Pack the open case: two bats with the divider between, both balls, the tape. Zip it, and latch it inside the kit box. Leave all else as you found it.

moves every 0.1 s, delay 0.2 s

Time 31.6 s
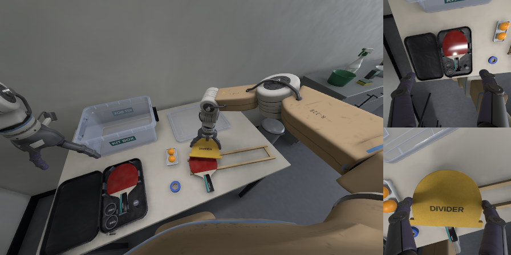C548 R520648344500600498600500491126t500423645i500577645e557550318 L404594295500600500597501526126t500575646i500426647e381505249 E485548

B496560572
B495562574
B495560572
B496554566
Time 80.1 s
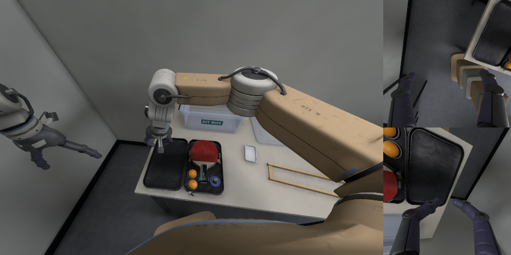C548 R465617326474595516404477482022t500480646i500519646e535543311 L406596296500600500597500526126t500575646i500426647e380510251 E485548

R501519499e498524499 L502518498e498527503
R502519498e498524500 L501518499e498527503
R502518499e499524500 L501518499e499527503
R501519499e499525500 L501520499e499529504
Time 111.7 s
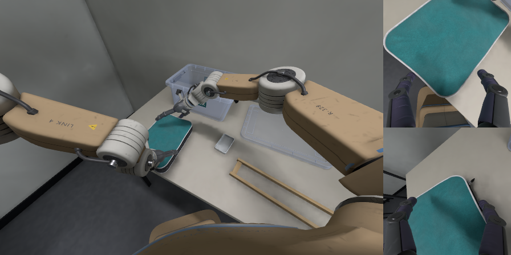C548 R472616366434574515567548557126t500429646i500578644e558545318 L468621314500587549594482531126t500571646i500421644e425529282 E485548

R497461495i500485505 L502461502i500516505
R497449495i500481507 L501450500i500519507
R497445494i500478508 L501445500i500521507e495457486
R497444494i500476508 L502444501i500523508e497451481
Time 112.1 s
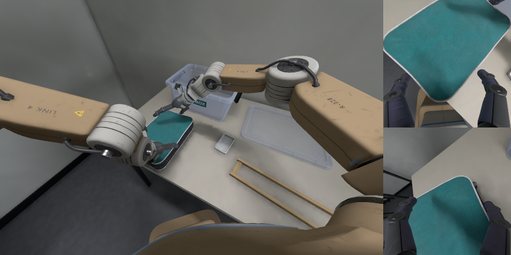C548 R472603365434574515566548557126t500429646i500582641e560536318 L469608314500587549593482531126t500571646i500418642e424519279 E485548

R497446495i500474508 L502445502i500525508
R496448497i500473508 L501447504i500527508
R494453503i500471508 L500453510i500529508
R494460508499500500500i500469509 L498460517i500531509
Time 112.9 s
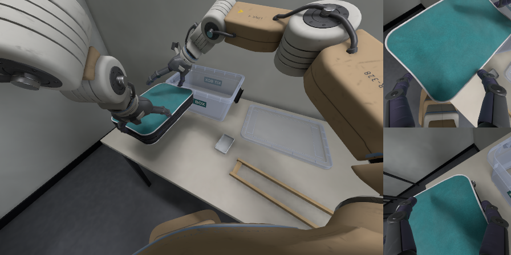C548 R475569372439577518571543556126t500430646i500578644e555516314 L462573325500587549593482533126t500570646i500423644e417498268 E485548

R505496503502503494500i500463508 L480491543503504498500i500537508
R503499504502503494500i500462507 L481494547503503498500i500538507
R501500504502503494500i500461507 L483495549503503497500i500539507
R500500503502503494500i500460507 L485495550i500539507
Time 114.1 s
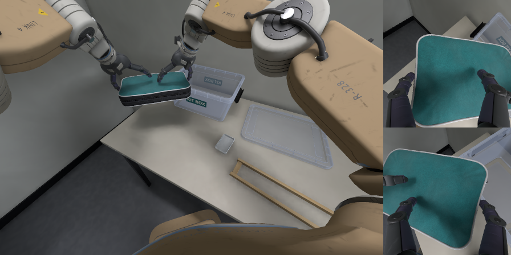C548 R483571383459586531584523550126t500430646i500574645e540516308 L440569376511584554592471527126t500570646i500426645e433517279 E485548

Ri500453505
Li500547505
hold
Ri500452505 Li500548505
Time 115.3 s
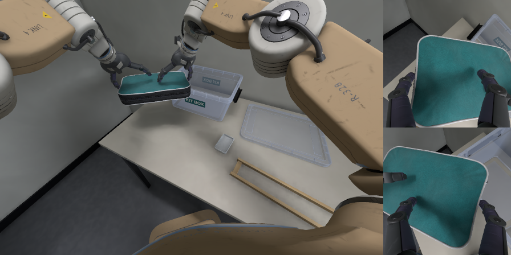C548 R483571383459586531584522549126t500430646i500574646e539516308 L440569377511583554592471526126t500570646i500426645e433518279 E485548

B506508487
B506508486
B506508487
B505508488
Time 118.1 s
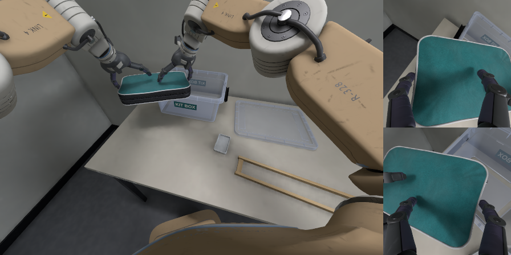C548 R483571383459586531584522549126t500430646i500573646e539516308 L440569377511583554592471526126t500570646i500426645e433518279 E485548

B504506491
B503504493
B503504494
B502503496
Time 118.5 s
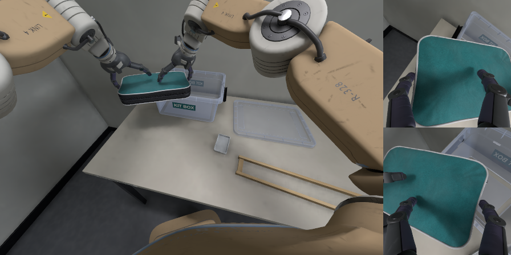C548 R483571383459586531584522549126t500430646i500573646e539516308 L440569377511583554592471526126t500570646i500426645e434518279 E485548

hold
B500500499
B501501498
B502502496
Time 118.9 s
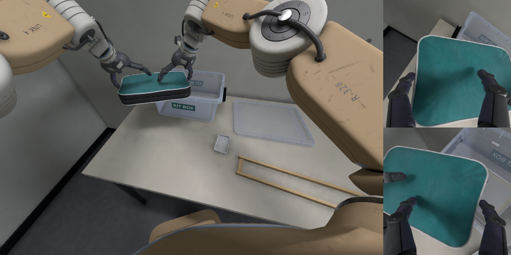C548 R483571383459586531584522549126t500430646i500573646e539516308 L440569377511583554592471526126t500570646i500426645e434518279 E485548

B502503495
B503505493
B504506492
B505506490
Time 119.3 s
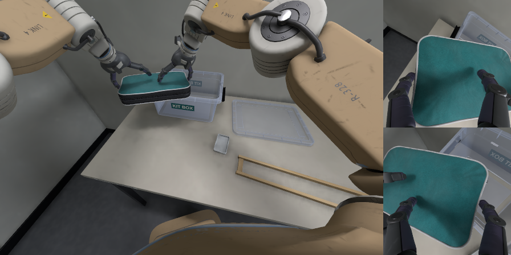C548 R483571383459586531584522549126t500430646i500573646e539516308 L439569377511583554592471526126t500570646i500426645e433518279 E485548

B505507489
B505508488
B506508487
B506508486
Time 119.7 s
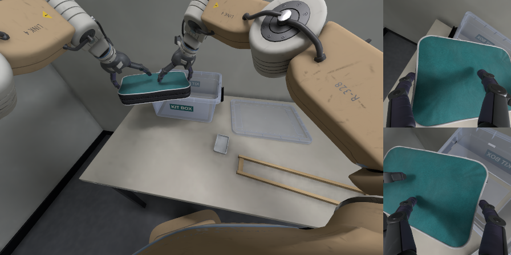C548 R483571383459586531584522549126t500430646i500573646e539516308 L440569377511583554592471526126t500570646i500426645e434518279 E485548

B506508487
B506509487
B506508487
B506507488
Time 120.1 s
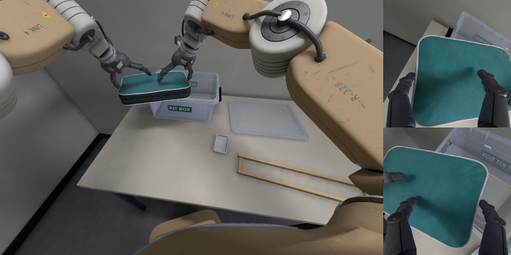C548 R483571383459586531584522549126t500430646i500573646e539516308 L440569377511583554592471526126t500570646i500426645e433518279 E485548

B505507489
B504507490
R492497491 B504506492
B503504493
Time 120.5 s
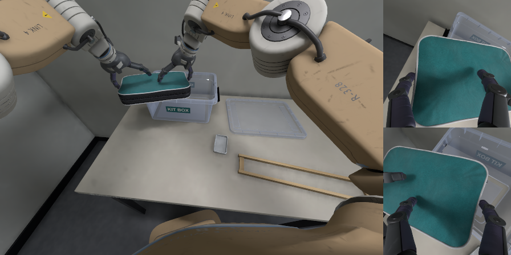C548 R483571383459586531584522549126t500430646i500573646e539516308 L440569376511583554592471526126t500570646i500426645e433518279 E485548

B502503495
B502502497
hold
B500501499
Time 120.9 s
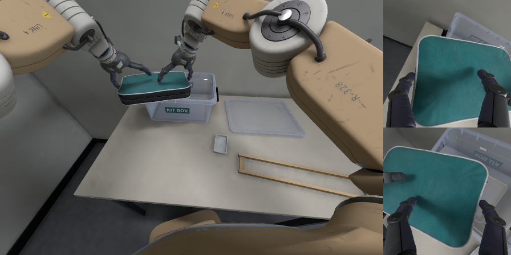C548 R483571383459586531584522549126t500430646i500573646e539516308 L440569377511583554592471526126t500570646i500426645e433518279 E485548

B501502497
B502502495
B503503494
B503505493
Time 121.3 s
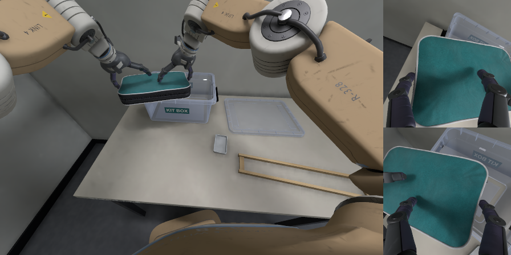C548 R483571383459586531584522549126t500430646i500573646e539516308 L440569377511583555592471526126t500570646i500426645e433518280 E485548

B504506491
B505507490
B505507489
B505508488
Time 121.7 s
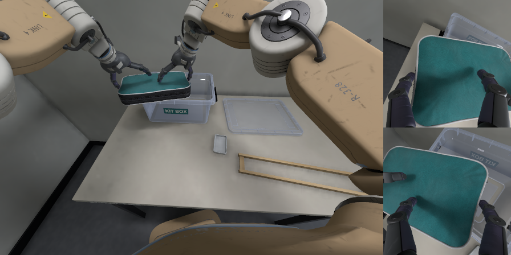C548 R483571383459586531584522549126t500430646i500573646e539516308 L439569377511583554592471526126t500570646i500426645e433518279 E485548

B506508487
B506508487
B506508487
B506509486
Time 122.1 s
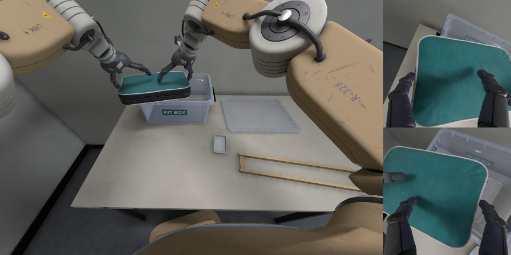C548 R483571383459586531584522549126t500430646i500573646e539516308 L440569377511583554592471526126t500570646i500426645e433518279 E485548

B506508487
B506508488
B505507489
B505506490
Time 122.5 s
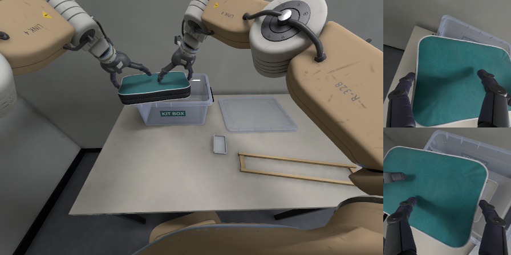C548 R483571383459586531584522549126t500430646i500573646e539516308 L440569377511583554592471526126t500570646i500426645e433518279 E485548

B504505491
B503505493
B502504495
B502502496
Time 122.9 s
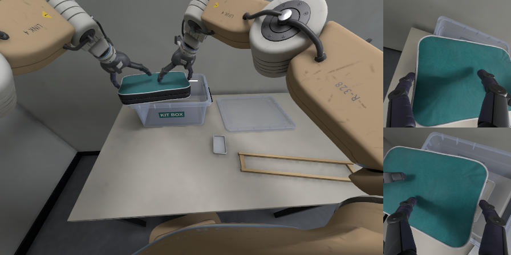C548 R483571383459586531584522549126t500430646i500573646e539516308 L440569376511583554592471526126t500570646i500426645e434518279 E485548

hold
B501501499
B501502498
B501502497
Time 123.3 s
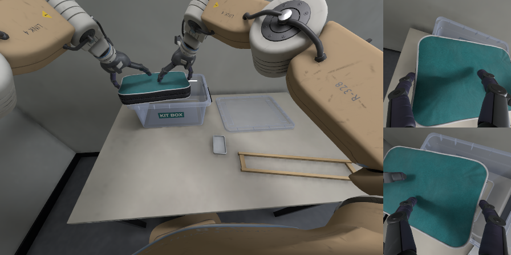C548 R483571383459586531584522549126t500430646i500573646e539516308 L439569377511583554592471526126t500570646i500426645e433518279 E485548

B502503495
B503504493
B504505492
B504506491
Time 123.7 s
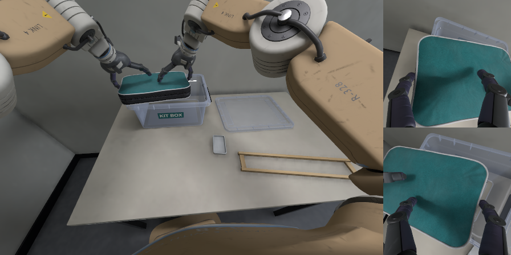C548 R483571383459586531584522549126t500430646i500573646e539516308 L439569377511583554592471526126t500570646i500426645e433518279 E485548

B505507490
B505507488
B505507488
B506508487
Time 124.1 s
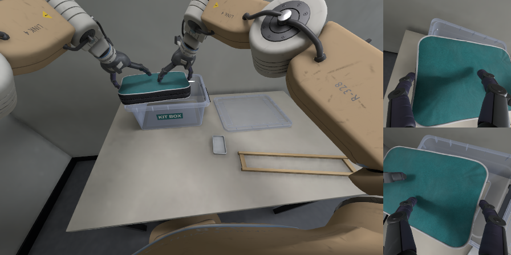C548 R483571383459586531584522549126t500430646i500573646e539516308 L440569377511583554592471526126t500570646i500426645e434518279 E485548

B506509487
B506509486
B506508487
B507508487
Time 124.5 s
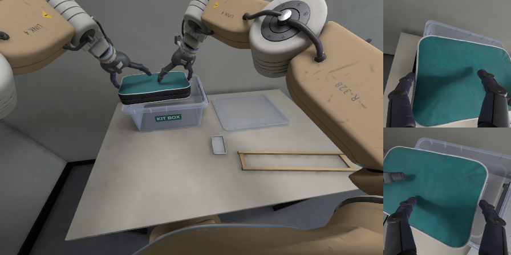C548 R483571383459586531584522549126t500430646i500573646e539516308 L440569377511583554592471526126t500570646i500426645e434518279 E485548

B506508488
B505508488
B505507489
B505506490
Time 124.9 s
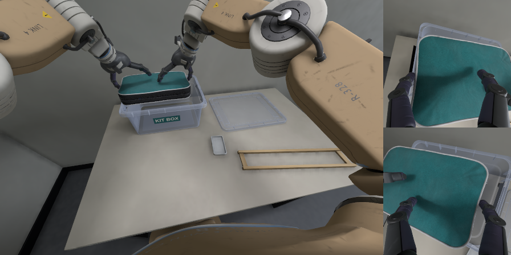C548 R483571383459586531584522549126t500430646i500573646e539516308 L440569376511583554592471526126t500570646i500426645e434518279 E485548

B504505491
B503505492
B503504494
B502503496
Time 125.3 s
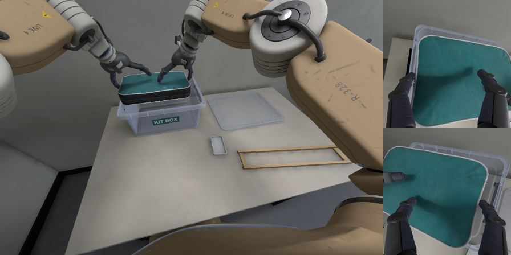C548 R483571383459586531584522549126t500430646i500573646e539516308 L440569376511583554592471526126t500570646i500426645e434518279 E485548

hold
B501501498
B502503496
B503504493
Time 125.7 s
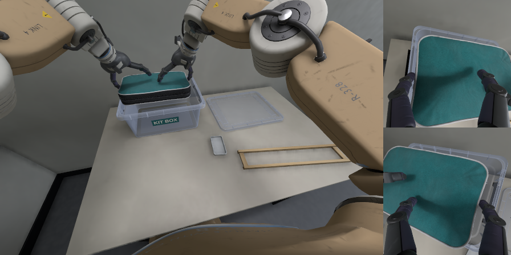C548 R483571383459586531584522549126t500430646i500573646e539516308 L440569377511583554592471526126t500570646i500426645e433518279 E485548

B502503495
hold
hold
hold
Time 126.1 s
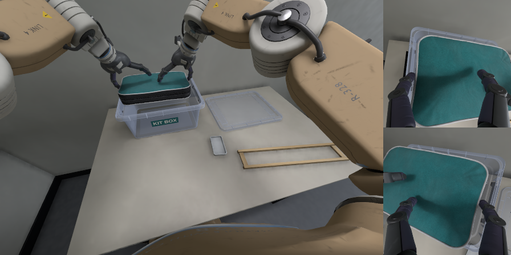C548 R483571383459586531584522549126t500430646i500573646e539516308 L440569376511583554592471526126t500570646i500426645e434518279 E485548

hold
hold
hold
R493499492 L511500497
R497505496 L515506499
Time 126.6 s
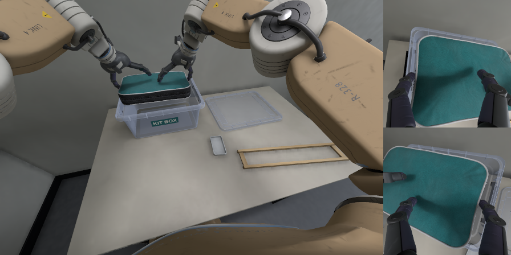C548 R483571383459586531584522549126t500430646i500573646e539516308 L440569377511583554592471526126t500570646i500426645e433518279 E485548

R500513499500496501500 L519515502500501498500
R499526498 L518528502
R495536495 L514538499
R492542492 L511543496
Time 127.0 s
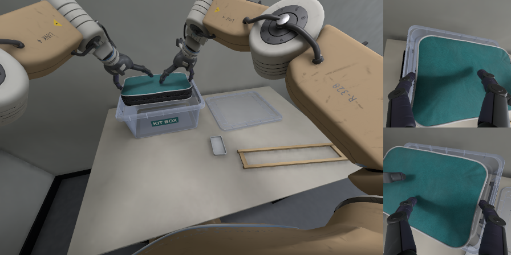C548 R485575385460586531584521550126t500430646i500573646e541519310 L442574378510584554592471527126t500570646i500427645e436524281 E485548

R491544491 L510545495
R491543492 L510544496
R491542492i500452504 L511543496
R492543492 L511544496e509537501
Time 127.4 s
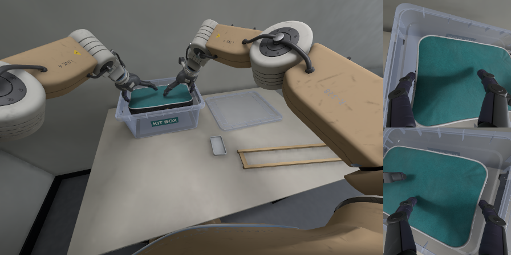C548 R485594385460586531584521550126t500430646i500573646e544528313 L442593378510584554592472527126t500570646i500427646e433531282 E485548

R491539493 L511541496e513538501
R491529492 L511530496e513533498
R491519491 L511520496
R491512491 L511514496
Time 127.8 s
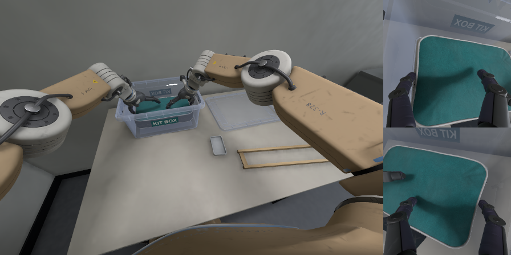C548 R486613385460586531584521550126t500430646i500572646e542540313 L442611378510584554592472527126t500570646i500428646e436545282 E485548

R491511491t500496500i500456506 L510513495t500504500i500544507
R495506493i500457507 L506507494
R500502493i500458507 L501501493i500543507e494499501
R504500494i500460507 L497499492i500540506e489496500
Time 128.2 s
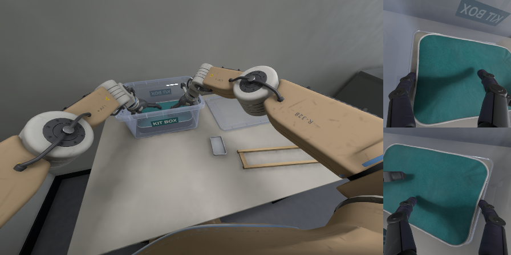C548 R486620385460586532584521550126t500426646i500571647e541545313 L441618379510583554592471526126t500574646i500429647e437551282 E485548

R504501495i500464505 L497499493i500536505e490496501
R502501495i500468504 L500499495501501498500i500530503e493499500
R501501494i500472503 Li500524502e498502500
Ri500476503 Li500519502
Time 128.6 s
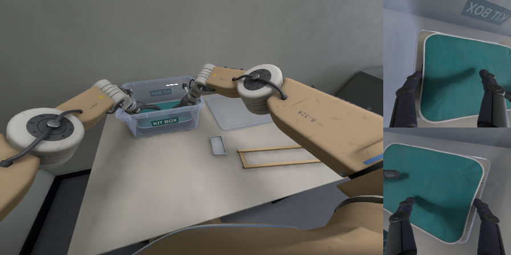C548 R488619386460586532584520551120t500425646i500562650e544543315 L438618378511583554592471526116t500575646i500442652e433548282 E485548

Ri500479503 L507498496i500515502
Ri500481503 Li500511501
Ri500484503 Li500508501
Ri500486502 Li500506501
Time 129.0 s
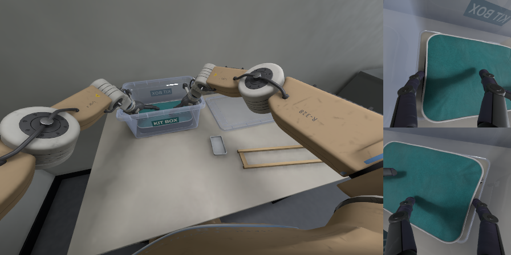C548 R489619386461586532584519551119t500426646i500562651e544543315 L438618378511583555592471526116t500574646i500442652e433548282 E485548

Ri500488502 Li500504501
R499499495i500490502 L504497495i500502500
R499492496i500492502 L503491495i500501500
R500483496i500494501 L503482495i500499500
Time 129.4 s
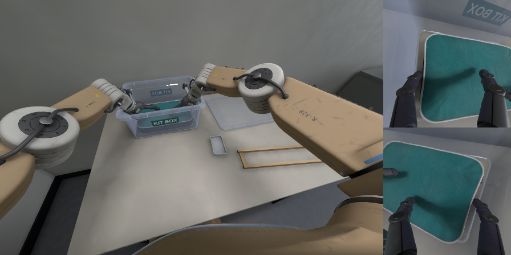C548 R488619385460586531583520552120t500426646i500563650e544543315 L439618378511583555592470526120t500574646i500438651e433548282 E485548

R500467497i500497501 L502467495i500499500
R500455496i500499500 L502454495i500499500
R501447496i500508498 L500446495i500495498
R501442497i500512496 L500442495i500493497
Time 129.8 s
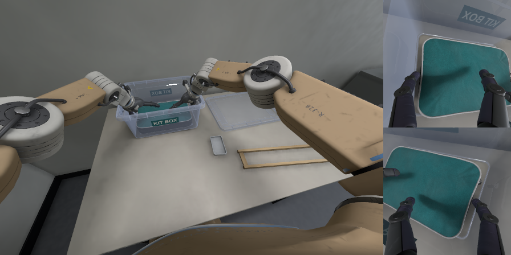C548 R488610385458586530582522552117t500426646i500560651e548534315 L439609377512583555592470525124t500575646i500435650e427537282 E485548

R502442498i500511496 L500442494
R505446499501500500500t500504500i500504497 L500447494500500500500t500496500i500499498
R519464506504502501500t500508502i500494502 L501466492502500503500t500492503i500509503
R534483514508504502500t500503500i500499499 L503486490505500507500t500497500i500501500e484488495
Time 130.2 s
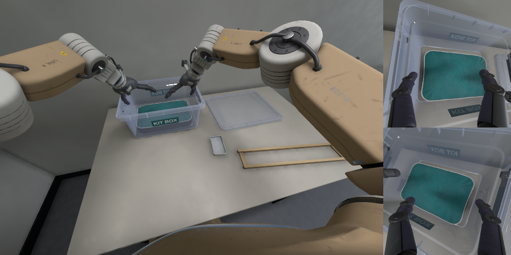C548 R488586385457585530582522552126t500426646i500570648e549520313 L440584377512582555592469525126t500574646i500428647e428523281 E485548

R541492519510504503500i500501499e543501508 L504495489508500509500t500492502i500512503e476494495
R544494521511505503500 L504497489509500509500t500502499i500496499
R545497521511505502500 L504498489508500509500t500495501i500508501
R541496519510504502500 L504498489507500508500t500504498i500494497
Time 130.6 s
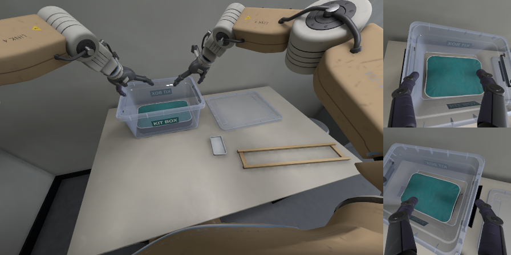C548 R502579392457579543584519550122t500430646i500569647e567518315 L440578374504578562595477523114t500566648i500436649e418518278 E485548

R525497511506503502500 L502498493505500505500i500495498
R509498503503501501500 L500499496
hold
hold
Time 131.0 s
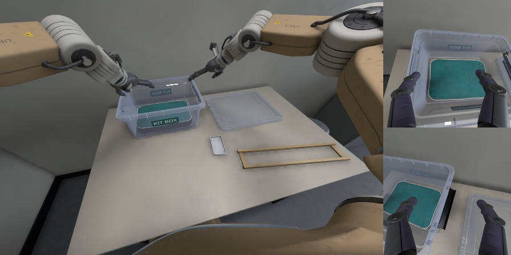C548 R516578400457573554586516548124t500430646i500570647e577519315 L441578372496572569596484521121t500569646i500432647e415517277 E485548

hold
hold
B500498499
B500490498
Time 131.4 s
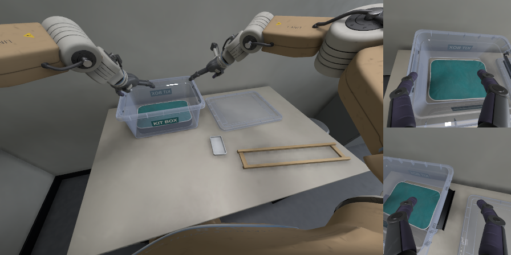C548 R516578400457572554586515548124t500430646i500570647e578519315 L441578371497572569596484521124t500570646i500430647e415517277 E485548

B500479496
B500469494
B500459492
L502498499 B500450491
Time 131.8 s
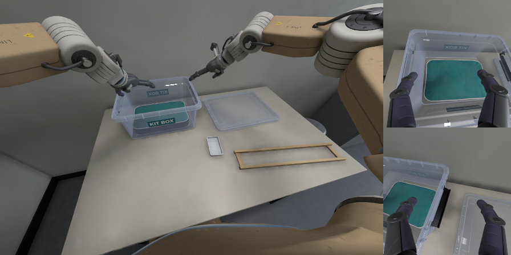C548 R516578400457573554586515548124t500430646i500570647e579519316 L442578372497572569596484521124t500570646i500430647e417517277 E485548

B500444490
B500439488
B500434487
B500434487
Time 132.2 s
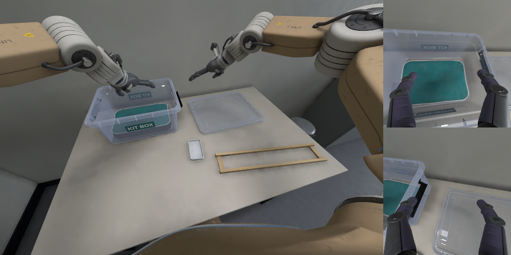C548 R516578400457572554586515548124t500430646i500570647e578519315 L442578372497572569596484521124t500570646i500430647e416517277 E485548

B500434487
B500437487
B500439488
B500445489
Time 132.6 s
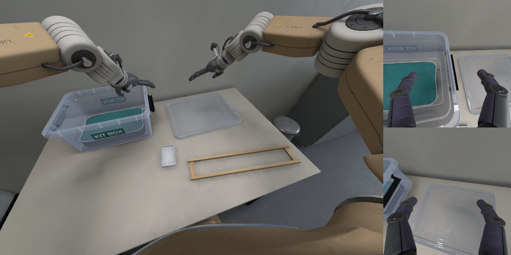C548 R516578400457572554586516548124t500430646i500570647e578519315 L441578371497572569596484521124t500570646i500430647e415517277 E485548

B500453491
B500463493
B500472495
B500482496
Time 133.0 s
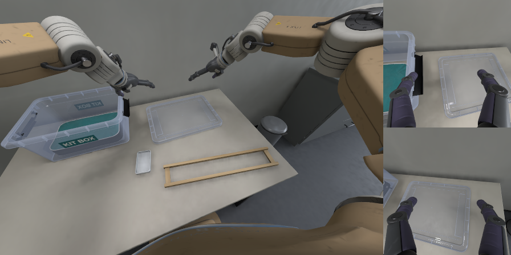C548 R515578400457572554586516548124t500430646i500570647e576519315 L441578371496572569596484521124t500570646i500430647e414517276 E485548

hold
hold
hold
hold
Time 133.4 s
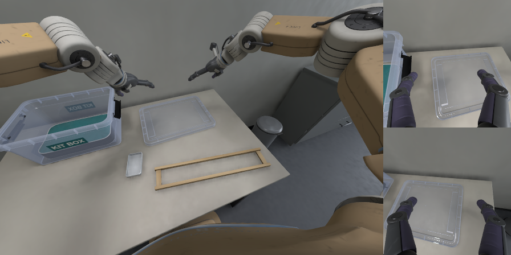C548 R515578400457572554586515548124t500430646i500570647e577519315 L441578371497572569596484521124t500570646i500430647e414517277 E485548

hold
R502522499 L501521498
R502545499 L500544498
R502556500 L499556499500499500500
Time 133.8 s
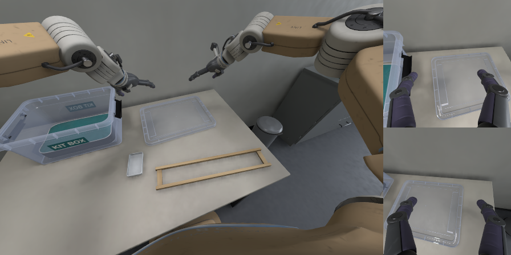C548 R516581400457572554586515548124t500430646i500570647e578521316 L441581372497572569596484521124t500570646i500430647e415519278 E485548

R502551500 L500552499
R502546499 L500546497
R501540498 L500540497
R500536498 L499536498
